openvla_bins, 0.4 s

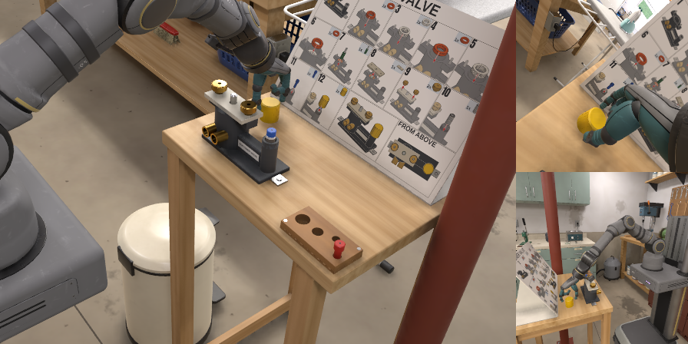R 25 -137 1162, -7 79 61, 77 -35 53, 33, tips 12 8 104, 13 70 105, 5 37 62. Base. Camera 644, 7 -78 -62

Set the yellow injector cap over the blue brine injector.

128 129 128 128 128 128 86 128 132 128 128 124 128 128 128 128 128 128 128
